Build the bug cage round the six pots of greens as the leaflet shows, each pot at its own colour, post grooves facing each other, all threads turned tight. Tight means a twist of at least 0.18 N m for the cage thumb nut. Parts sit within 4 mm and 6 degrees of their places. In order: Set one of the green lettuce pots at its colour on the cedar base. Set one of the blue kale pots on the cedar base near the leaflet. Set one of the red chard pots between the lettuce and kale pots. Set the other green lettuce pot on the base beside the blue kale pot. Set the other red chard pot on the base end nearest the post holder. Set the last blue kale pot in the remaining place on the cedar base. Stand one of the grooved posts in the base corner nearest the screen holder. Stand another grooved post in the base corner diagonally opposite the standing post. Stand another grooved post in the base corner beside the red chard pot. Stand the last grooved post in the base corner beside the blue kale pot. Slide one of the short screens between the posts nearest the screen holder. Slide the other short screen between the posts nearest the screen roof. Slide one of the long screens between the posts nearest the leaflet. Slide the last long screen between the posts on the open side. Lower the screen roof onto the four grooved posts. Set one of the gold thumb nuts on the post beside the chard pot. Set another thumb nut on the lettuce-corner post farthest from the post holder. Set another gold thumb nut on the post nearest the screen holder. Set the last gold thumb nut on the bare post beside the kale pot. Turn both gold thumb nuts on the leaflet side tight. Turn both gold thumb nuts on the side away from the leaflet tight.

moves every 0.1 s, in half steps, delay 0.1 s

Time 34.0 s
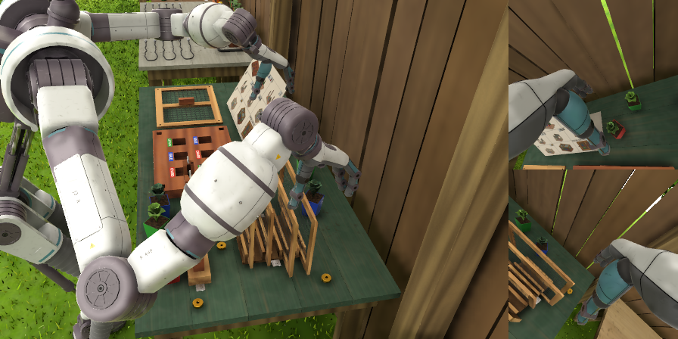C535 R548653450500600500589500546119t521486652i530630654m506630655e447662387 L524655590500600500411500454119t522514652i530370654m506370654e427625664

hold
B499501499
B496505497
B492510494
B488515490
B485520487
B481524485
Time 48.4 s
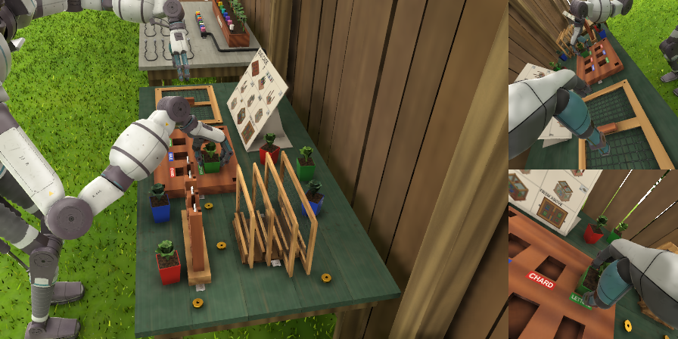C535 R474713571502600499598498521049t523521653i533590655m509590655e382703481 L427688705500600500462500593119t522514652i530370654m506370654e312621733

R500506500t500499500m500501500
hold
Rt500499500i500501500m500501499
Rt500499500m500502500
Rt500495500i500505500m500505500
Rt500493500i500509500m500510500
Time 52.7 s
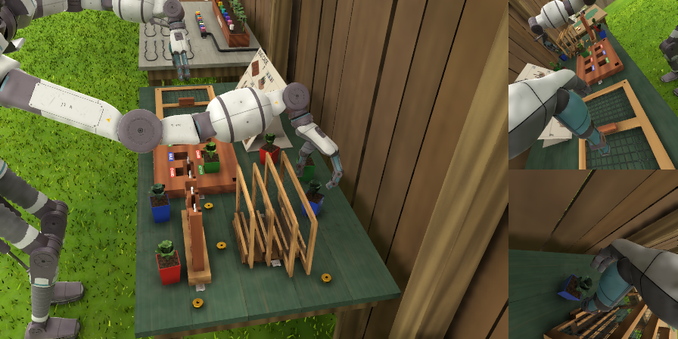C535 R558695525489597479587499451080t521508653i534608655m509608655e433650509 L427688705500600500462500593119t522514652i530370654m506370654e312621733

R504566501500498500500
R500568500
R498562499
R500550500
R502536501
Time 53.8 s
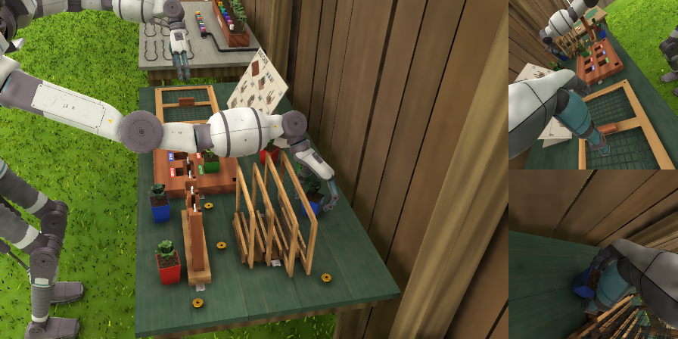C535 R559716525489597479588500452080t521508653i534608655m509608655e431654514 L427688705500600500462500593119t522514652i530370654m506370654e312621733

Rt500504500i500496500m500495500
Rt500504500i500496500m500495500
Rt500504500i500496500m500495500
Rt500504500i500495500m500495500
Rt500504500i500495500m500495500
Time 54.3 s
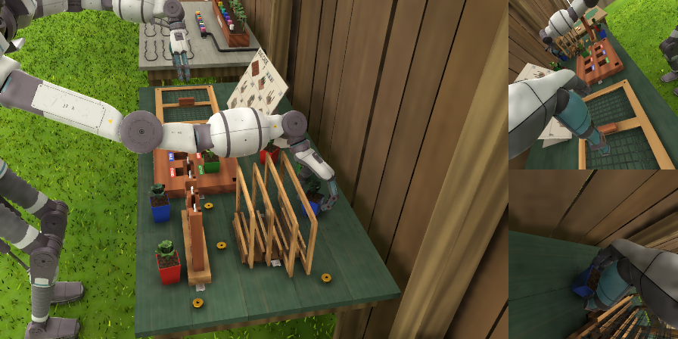C535 R559716525489597479588500452066t522515653i533602655m509600655e431654514 L427688705500600500462500593119t522514652i530370654m506370654e312621733

Rt500504500i500495500m500495500
Rt500504500i500495500m500495500
Rt500504500i500495500m500495500
Rt500504500i500494500m500495500
Rt500499500i500494500m500499500
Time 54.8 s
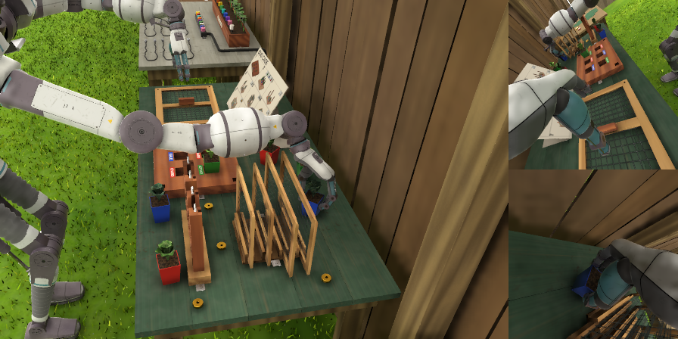C535 R559716525489597479588500452053t522520653i533594655m509592655e431654514 L428688705500600500462500593119t522514652i530370654m506370654e312621733

Ri500494500m500501500
Rt500504499i500499499m500498499
Rt500510499i500499499m500496499
Rt501513499i500498499m500494499
Rt501510499m500495499
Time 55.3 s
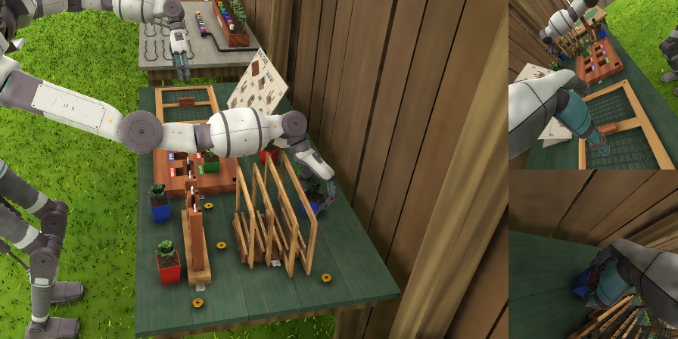C535 R559716525489597479588500452049t522521653i534591654m509591654e431654514 L428688705500600500462500593119t522514652i530370654m506370654e312621733

Rt500510499i499495500m500494499
hold
Ri499495499
R500498500
R500488500
R500476500
R497464508
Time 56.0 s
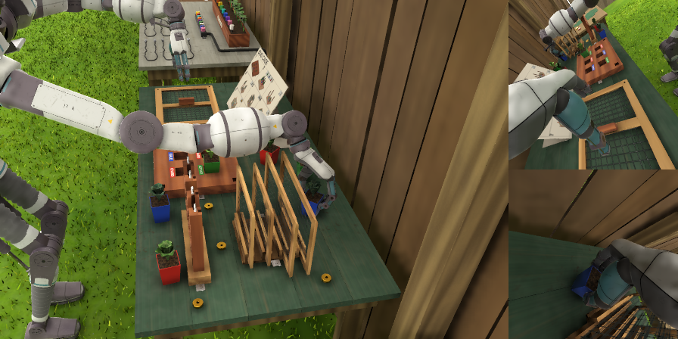C535 R559715525489597479588500452049t522521653i533590654m509590655e431654514 L428688705500600500462500593119t522514652i530370654m506370654e312621733

R493452517
R486432529
R482414539e503490492
R480406545e507482498
R478404546
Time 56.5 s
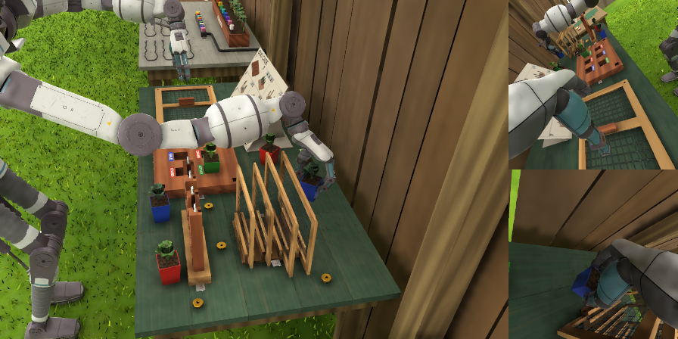C535 R556700531489597479588499452049t522521653i533590654m509590655e431654512 L428688705500600500462500593119t522514652i530370654m506370654e312621733

R473412554
R468420564
R460442578
R453466587
R447486593499496502500
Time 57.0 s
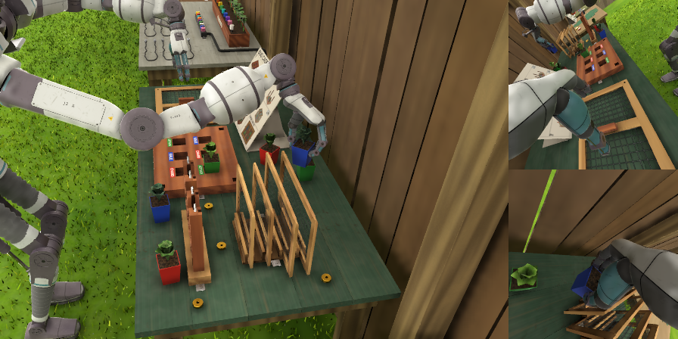C535 R548678547490597479588499452049t522521653i533590654m509590655e432652515 L428688705500600500462500593119t522514652i530370654m506370654e312621733

R444494593499494502500
R440500592500488503500e487524528
R437502590500482503500e486526519
R433502585499480502500e483532517
R428502584499478502500e481534516
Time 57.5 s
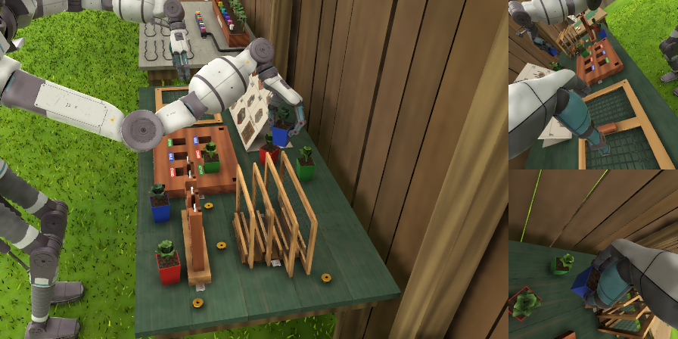C535 R532676571491597478592499460049t522521653i533590654m509590655e428658523 L428688705500600500462500593119t522514652i530370654m506370654e312621733

R425502582500476503500
R422506576500476503500
R421516571502478501500
R419528567502478501500
R418538561500480503500
